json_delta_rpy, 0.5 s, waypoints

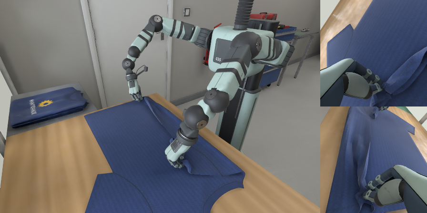R 511 -230 28, -38 0 -92, 58 78 -24, 0, tips 12 30 105, 18 42 105, 5 43 106, -11 38 102. L 614 246 32, -37 0 -93, -90 25 36, 0, tips 11 -34 104, 18 -40 105, 3 -41 106, -10 -38 103. Base. Camera 909 567 517, -47 -71 -52, -83 55 0

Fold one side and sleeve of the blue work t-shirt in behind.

{"right": {"position": {"x": 0.0, "y": -0.2, "z": 0.0}, "grip": 0.45, "thumb": {"thumb_x": 0.2, "thumb_y": -18.0, "thumb_z": -0.6}, "index": {"index_x": -1.0, "index_y": 22.2, "index_z": 0.4}, "middle": {"middle_x": -1.3, "middle_y": 20.1, "middle_z": -0.2}, "ring": {"ring_x": -0.8, "ring_y": 23.6, "ring_z": 0.7}}, "left": {"position": {"x": 0.0, "y": 0.1, "z": -0.1}, "grip": 0.47, "thumb": {"thumb_x": 1.4, "thumb_y": 21.9, "thumb_z": 0.2}, "index": {"index_x": -0.9, "index_y": -24.8, "index_z": 0.5}, "middle": {"middle_x": 0.3, "middle_y": -23.0, "middle_z": -0.1}, "ring": {"ring_x": 0.2, "ring_y": -23.5, "ring_z": 0.0}}}
